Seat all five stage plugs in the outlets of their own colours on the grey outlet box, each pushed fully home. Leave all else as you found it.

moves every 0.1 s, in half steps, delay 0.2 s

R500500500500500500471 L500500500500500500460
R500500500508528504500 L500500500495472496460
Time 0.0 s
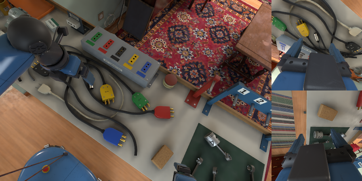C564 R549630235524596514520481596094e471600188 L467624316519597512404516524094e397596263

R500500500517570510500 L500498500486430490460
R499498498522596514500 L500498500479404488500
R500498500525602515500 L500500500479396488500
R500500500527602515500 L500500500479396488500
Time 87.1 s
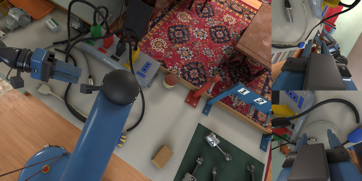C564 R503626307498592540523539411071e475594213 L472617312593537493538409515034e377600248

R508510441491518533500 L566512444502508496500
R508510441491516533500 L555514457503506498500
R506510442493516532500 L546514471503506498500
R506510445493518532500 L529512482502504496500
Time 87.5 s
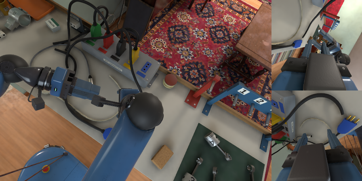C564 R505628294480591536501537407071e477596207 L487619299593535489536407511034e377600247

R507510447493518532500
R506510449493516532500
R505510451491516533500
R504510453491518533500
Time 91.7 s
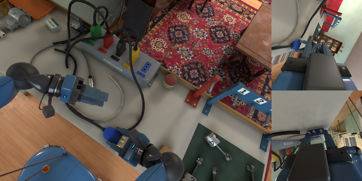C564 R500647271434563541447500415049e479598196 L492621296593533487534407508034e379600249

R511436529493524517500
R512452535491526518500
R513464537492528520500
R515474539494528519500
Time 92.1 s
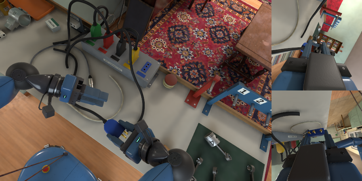C564 R501634275434561545440494420049e479598197 L492621296593533487534406508034e379600249

R515482539493528517500
R515484543493528517500
R517488546494530519500
R517492542494526516500
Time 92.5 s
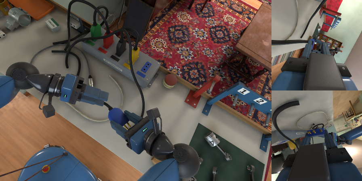C564 R504627284436555554426477436049e482597199 L492620296594533488534406508034e379600249

R508498521497514509500
hold
R500500500
hold
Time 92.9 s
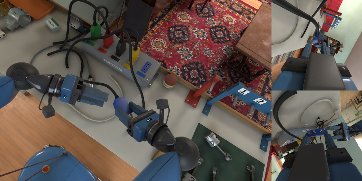C564 R507625292440551562420466451049e483596201 L492621296593533488534407508034e379600248

hold
R500498500 L500498500
Re499508498 Le501508502
Re499518498 L500498500e501518502
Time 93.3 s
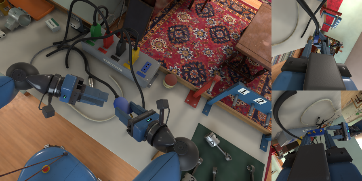C564 R507625292440551562420466451049e483596201 L492621296593533488534407508034e379600249

R499498498e500526500 Le501526502
Re500530500 Le501530502
Re501534502 Le501534502
Re502536503 Le502536503
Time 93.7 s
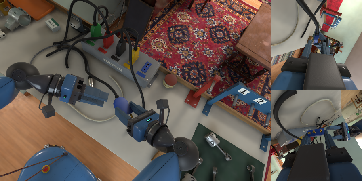C564 R507625292440551562420466451049e483599201 L492621296593533488535407508034e379603249

Re504534502 Le504536502
Re504530502 Le505532504
Re502524503 L500500500e504524502
R500500500 Le502516503
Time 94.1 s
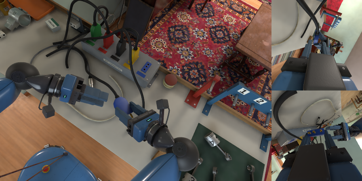C564 R507625292441551562420466451049e484607202 L492620296593533488535407508034e379611249

hold
hold
hold
hold
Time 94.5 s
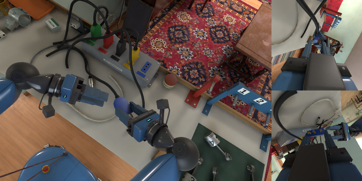C564 R507625292440551562420466451049e484610202 L492620296593533487535407508034e380615249

L522510500498500501500
L544520501497498502500
L558524496
L561524494
L553520492
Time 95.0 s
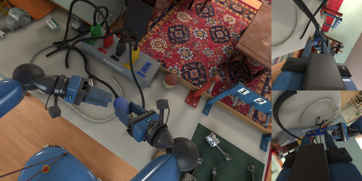C564 R507625292440551562420466451049e484610202 L497623296593534487535407510034e382614252

L539514493
L521508495
hold
hold
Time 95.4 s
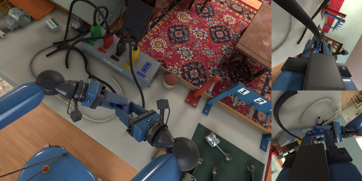C564 R508625292440551562420466451049e484610202 L509627295593534488535407510034e389613255

L499498498500500500474
hold
L500500500
hold
hold
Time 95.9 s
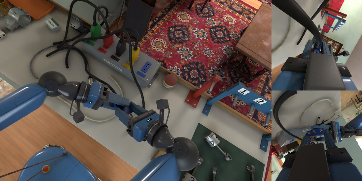C564 R507625292440551562420466451049e484610202 L510627294593534488535407510034e390613256

hold
hold
hold
R500498500500500500519
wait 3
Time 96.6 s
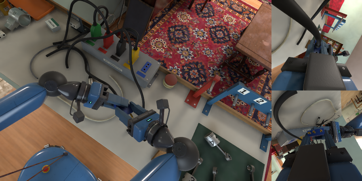C564 R507625292440551562420466451049e484610202 L510628294593534488535407510022e390613256

hold
hold
R506494491
R520482476
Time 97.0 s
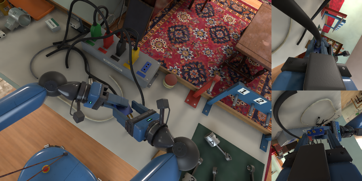C564 R507625292440551562420466451068e485610202 L510628295593534488535407510022e390613256

R533470463 L501486502505500504500
R540464455 L504466509518498512500
R541466457 L510454518527498518500
R535470463500500500500 L514456524531498520500
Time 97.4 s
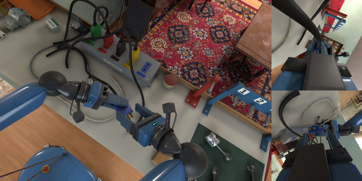C564 R512621287440551562420466451068e486610201 L510627295593535488536407509022e390613256

R522480475 L519462531533498519500
R509492489 L519468535532496522500
L522472538532496522500
L523476540532498522500
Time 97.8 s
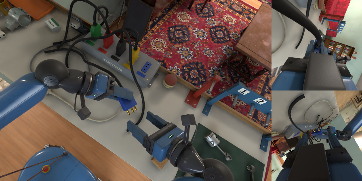C564 R519615279441551562420466451068e490609201 L513618300587549499549414490022e397611259

L524480542534498520500
L525482543533498519500
L525486543531498520500
L525488546532496522500
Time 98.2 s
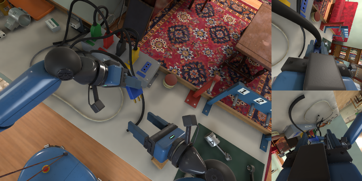C564 R519615279441551562420466451068e490609201 L518613309578561515563428471022e408607264

L523490547534496520500
L523492547534498520500
L524496549532498522500
L524498549532496522500
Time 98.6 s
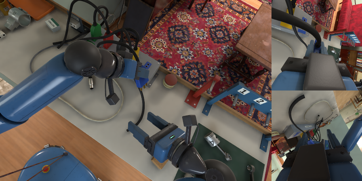C564 R519615279441551562420466451068e490609201 L523610319567567532574447457022e418602267

L524502549533496519500
L523506550533498519500
L519514552534498520500
L516520552534498520500
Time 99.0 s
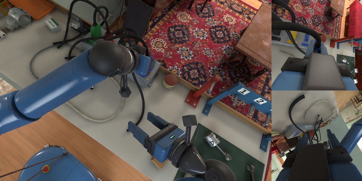C564 R519615279441551562420466451068e490609201 L528610330555567550581471449022e427595269

L513530547527498518500
L507538539517498510500
L501534526508500504500
hold
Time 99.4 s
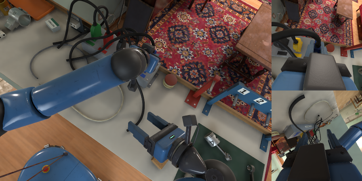C564 R519615279441551562420466451068e490609201 L532615342544561565585496447022e434589271

hold
L499500498
hold
hold
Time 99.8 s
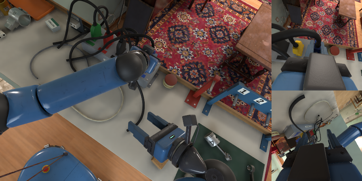C564 R519615279441551562420466451068e490609201 L532619345543560568585500447022e435588272

L500506500
L500514500501500502500
L500516500
L499516498
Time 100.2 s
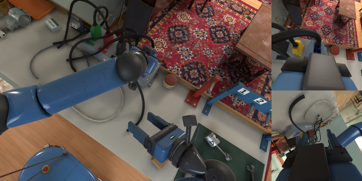C564 R519615279440551562420466451068e490609201 L533620345543560568585499447022e435588272

L499516498
L499518498
L500522500
L500524500498500501500
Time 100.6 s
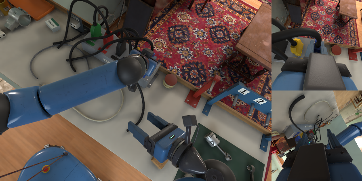C564 R519615279441551562420466451068e490609201 L533623345542560568585500447022e435588272

R501500502 L501530502497500502500
L501534502
L499540503495500503500
L501548504
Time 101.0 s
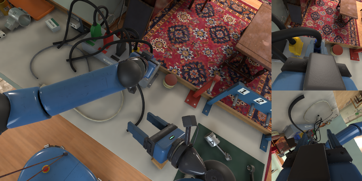C564 R519615279441551562420466451068e490609201 L533626345542560568585501447022e436587273

L501554504493500505500
L501556504
L501552504
hold
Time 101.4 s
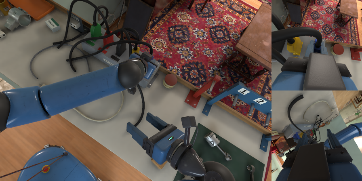C564 R518614278441551563420467451068e490609201 L533628345542560568585500447022e437586273

R506504505
hold
hold
L499526503498500501500
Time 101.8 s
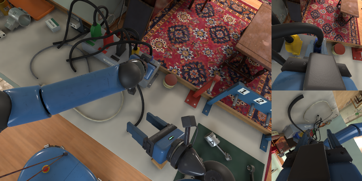C564 R518615279441551562420466451068e490609201 L533631345542561567585500447022e437585274

L498516501500500500500
L500504500
L499492498503500501500
R500498500 L499490498
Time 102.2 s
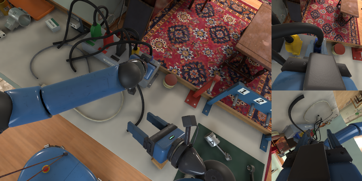C564 R519615279441551562420466451068e490609201 L533631345542561567585500447022e436586273

hold
hold
hold
L499496498500500500500
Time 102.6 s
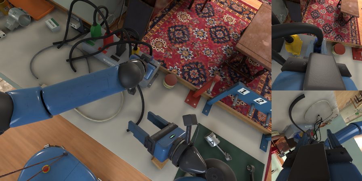C564 R519615280440551562420466451068e490609201 L533631345542561567585500447022e435587273

hold
hold
R499500498
L499498498
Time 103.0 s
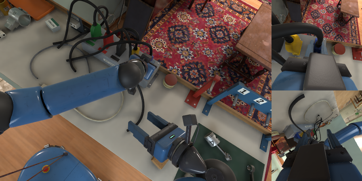C564 R519615279440551562420466451068e490609201 L533631345542561567585500447022e436587273

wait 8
L500498500500500500512
hold
hold
hold
